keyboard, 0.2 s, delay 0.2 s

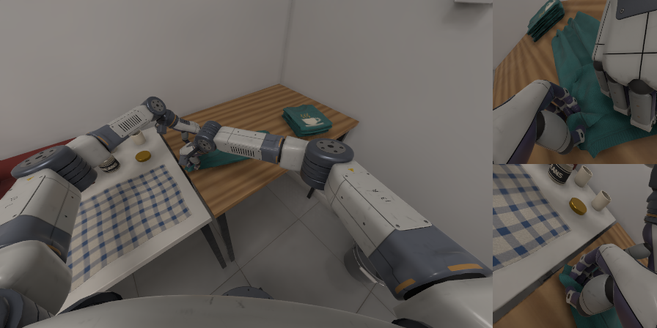R -212 500 435, -3 100 2, -86 -4 51, 11, tips 16 39 121, 20 62 124, 4 67 124, -13 65 122, -28 67 109. L -228 498 564, 3 100 1, -94 3 -35, 22, tips 16 -34 122, 21 -69 124, 4 -72 124, -12 -71 122, -28 -74 109. Base. Head 4 48. Camera 515, 0 74 67, 100 0 0

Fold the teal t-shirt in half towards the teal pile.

R> x11 thumb 0 2 0 index 0 -2 0 middle 0 -2 0 ring 0 -1 0 little 0 -1 0 L> d2 w1 x22 thumb 0 -2 0 index 0 2 0 middle 0 2 -1 ring 0 2 0 little 0 2 0
